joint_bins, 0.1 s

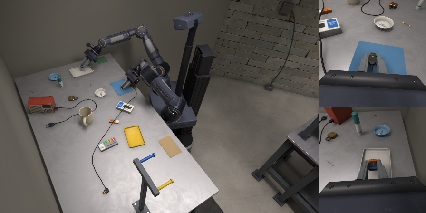R joints 41 33 43 79 -6 30 135, 667 -291 62, 73 39 -56, 47 -88 0, 21. L joints -36 48 39 106 95 -97 131, 396 -58 20, 75 35 -56, 42 -91 -1, 19. Torso joints 278. Base. Camera 579 1182 1211, -25 -62 -74, -96 25 11

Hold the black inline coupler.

128 128 128 128 128 128 128 0 128 128 128 128 128 128 128 107 128 128 128 128
